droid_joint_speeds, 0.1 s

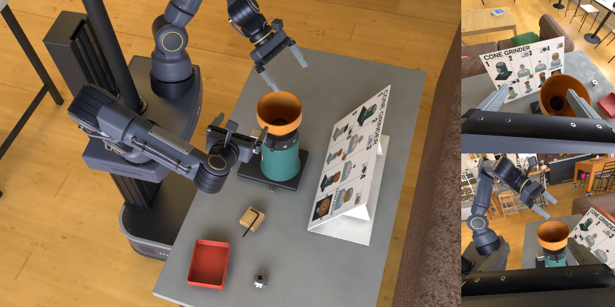R joints 20 13 4 88 45 92 78, 435 -195 440, 4 92 -39, 99 -8 -9, 110. L joints 31 30 79 107 105 -49 46, 508 34 391, 66 -34 -66, -47 -88 -1, 110. Torso joints 539. Base. Camera 714 -918 1503, -22 50 -84, 96 28 -9

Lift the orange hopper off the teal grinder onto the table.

[0.00, 0.00, 0.00, -0.01, 0.00, 0.01, 0.02, 0.00, 0.01, 0.11, 0.19, -0.02, 0.07, -0.26, -0.05, 0.00, -0.007, 0.000, 0.000, 0.00]
